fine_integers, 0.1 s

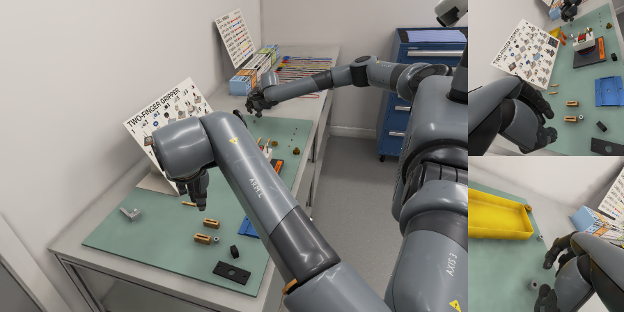R 733 -447 49, 5 -3 -100, 80 -59 6, 12, tips 17 27 108, 26 66 109, 6 44 74, -13 40 66. L 482 319 252, 0 0 -100, -70 71 0, 12, tips 17 -32 123, 25 -62 125, 6 -61 124, -13 -40 66. Base. Camera 166 668 660, 45 -70 -55, -87 -48 -9
73320,-44734,4867,27630,13940,491,1194,1685,2659,10788,2569,6592,10884,560,4413,7439,-1311,4026,6645,48164,31865,25235,-11908,29057,5,1250,1683,-3239,12318,2483,-6166,12459,560,-6110,12417,-1312,-4031,6648,0,0,0

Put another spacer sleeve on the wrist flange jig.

73287,-44805,2785,27623,13928,486,1197,1689,2639,10790,2559,6577,10956,560,4415,7450,-1313,4025,6656,48182,31854,25229,-11908,29058,8,1237,1688,-3218,12322,2464,-6115,12459,560,-6050,12412,-1325,-4016,6608,2,1,-1
